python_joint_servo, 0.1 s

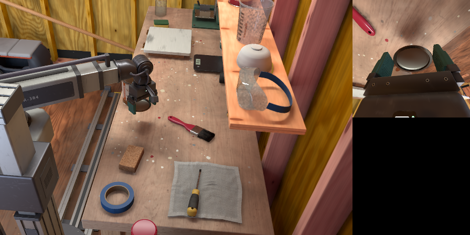R joints 59 55 40 0 -90 -104, 306 -424 115, 0 0 -100, -71 71 0, 92. Torso joints 708. Camera -777 -575 957, 77 1 -64, 6 -100 6
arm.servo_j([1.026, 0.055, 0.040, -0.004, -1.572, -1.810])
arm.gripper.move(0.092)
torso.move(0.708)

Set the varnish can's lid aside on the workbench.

arm.gripper.move(0.083)
torso.move(0.681)
